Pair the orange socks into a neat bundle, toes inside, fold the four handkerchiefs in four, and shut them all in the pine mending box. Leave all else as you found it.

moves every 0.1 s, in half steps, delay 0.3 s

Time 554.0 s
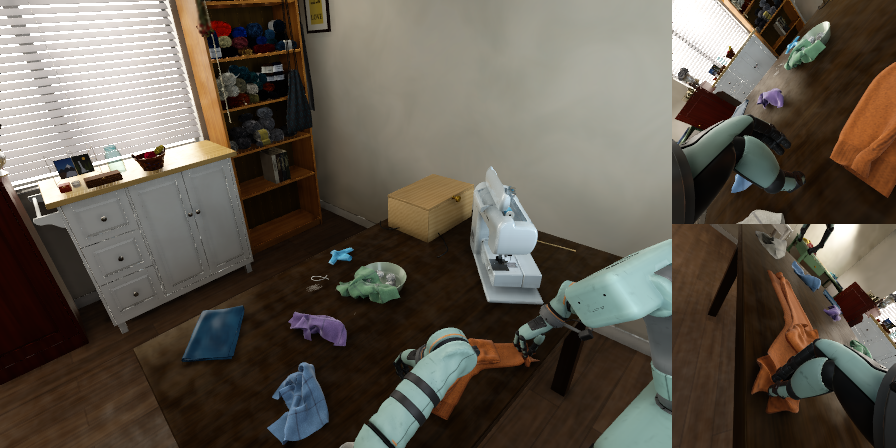C528 R615711433500600500400500504000t513531606i518542605m503542606e712668436 L531685394499600500561501421035t513484604i518437606m503437605e497664324

hold
hold
hold
R496488499500500498500
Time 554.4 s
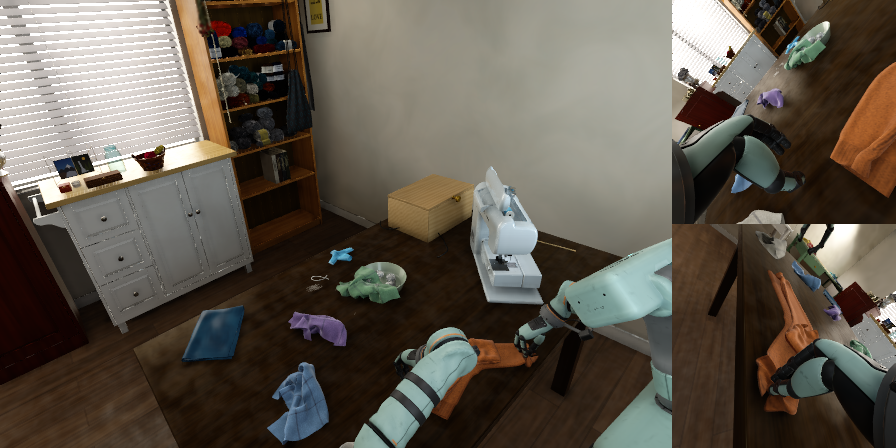C528 R616711433500600500400500504000t513532606i518542606m504541606e712668436 L531684394499600500561501421035t513484604i518437606m503437605e497664324

R492480498501500496500
R488474498499500496500
R486470497499500494500
R482468497499500494500
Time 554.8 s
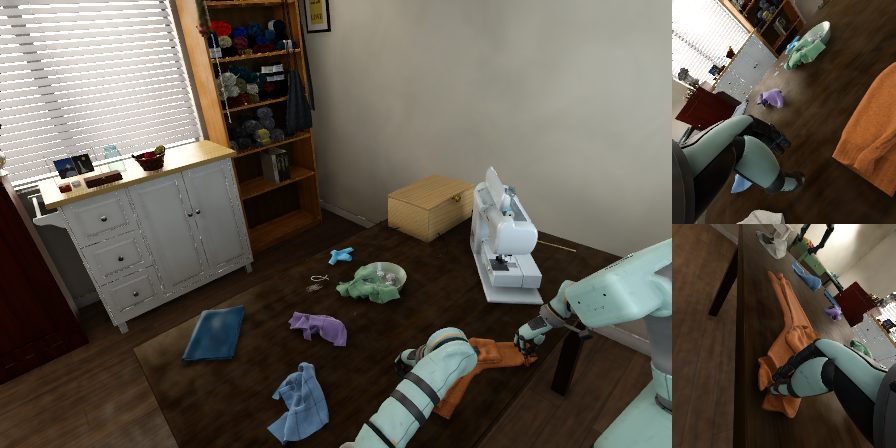C528 R615710433501600500400501504000t512534606i518543606m502541606e711667437 L531684394499600500561501421035t513484604i518437606m503437605e497664324

R480468498500500492500
R478472500500500492500
R476474499502500492500
R478478500502500492500
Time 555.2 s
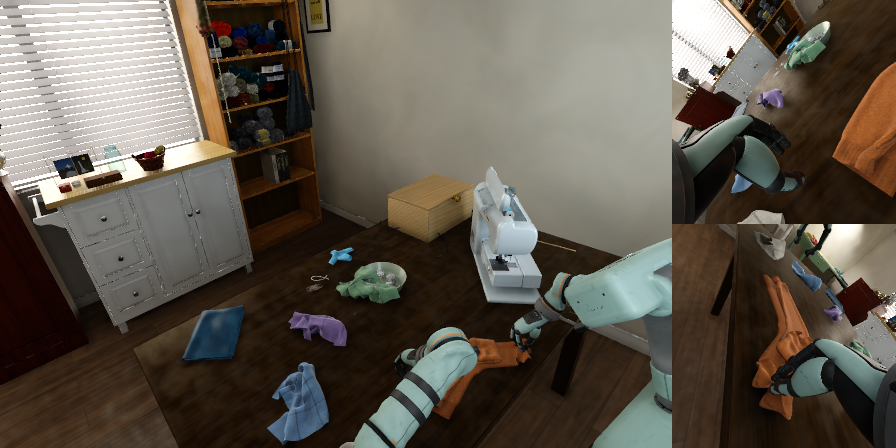C528 R612704433505600499400505504000t513534606i518544606m502540606e706665440 L531684394499600500561501421035t513484604i518437606m503437605e497664324

R480482498499500494500
R488488498
hold
hold
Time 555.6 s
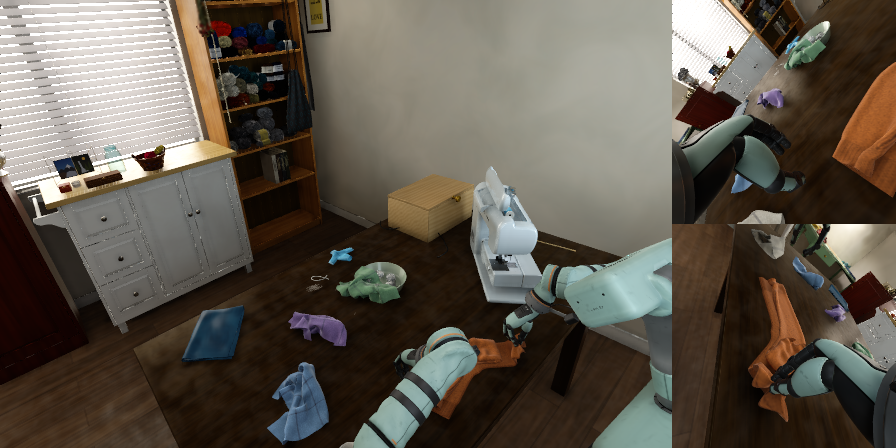C528 R607699433512599499401512504000t513534606i518544606m502540606e697663445 L531684394499600500561501421035t513484604i518437606m503437605e497664324

hold
R492492498501500496500
R482484501502500492500
R477482502500498490500
R475484501500500490500
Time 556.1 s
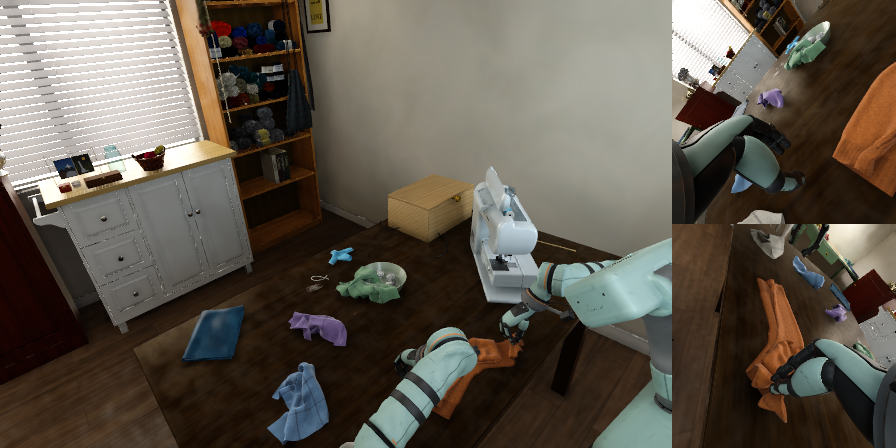C528 R606698433513599499401513504000t513534606i518544606m502540606e694663446 L531684394499600500561501421035t513484604i518437606m503437605e497664324

R474486499500500490500
R474490499500500490500
R471494501500500490500
R467498502500500490500
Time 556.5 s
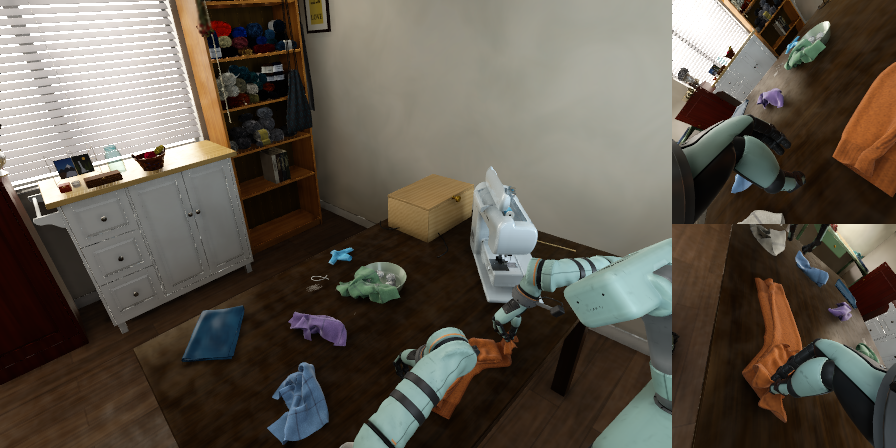C528 R601695434520598499402520504000t513534606i518544606m502540606e686661449 L531685394499600500561500421035t513484604i518437606m503437605e497664324

R467502502500500488500
R467504502502500488500
R467506500500500488500
R467510500500500488500
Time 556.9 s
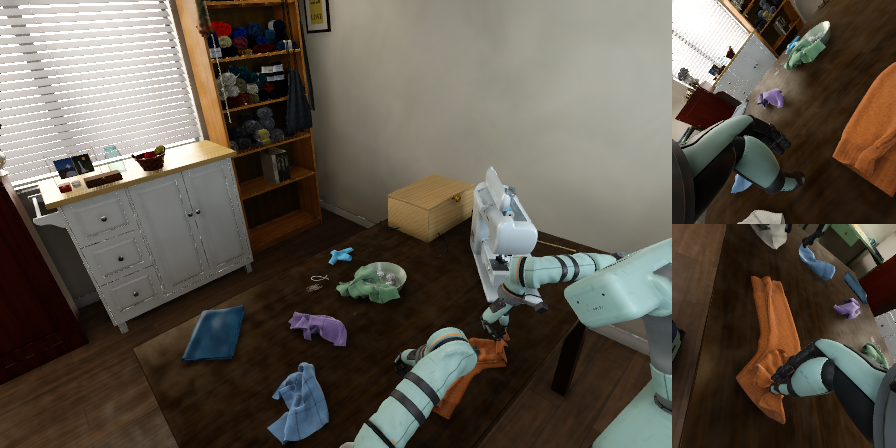C528 R594694434529596498404529503000t513534606i518544606m502541606e675659450 L531684394499600500561501421035t513484604i518437606m503437605e497664324

R471512501500500490500
R476510499500500490500
R478512500502500490500
R480514500502500490500
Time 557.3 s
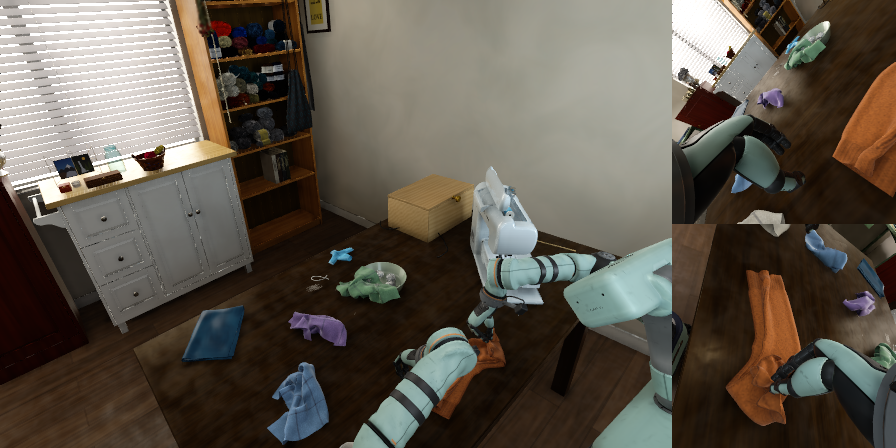C528 R587696435539592498408539503000t513534606i518544606m502541606e663657450 L531685394499600500561501421035t513484604i518437606m503437605e497664324

R482514501500500490500
R484514501500500492500
R488516500502500492500
R490514498501500494500
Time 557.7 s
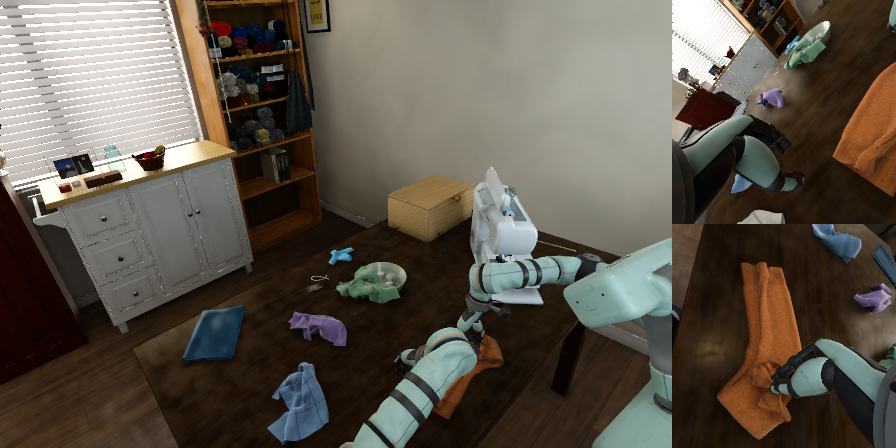C528 R582700435547588498412547503000t513534606i518544606m502541606e654657449 L531685394499600500561501421035t513484604i518437606m503437605e497664324

R496506499501500496500
hold
hold
hold
